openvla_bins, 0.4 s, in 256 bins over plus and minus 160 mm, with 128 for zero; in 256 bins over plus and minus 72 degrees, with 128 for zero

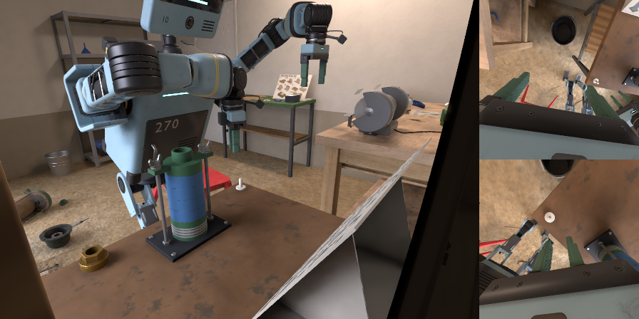R -17 -40 859, 3 94 33, 30 31 -90, 28. L 258 -272 942, 2 94 34, -68 27 -68, 110. Base. Camera 422, -2 -94 -34

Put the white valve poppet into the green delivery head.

139 175 171 128 128 128 64 128 128 128 128 128 128 255 128 128 128
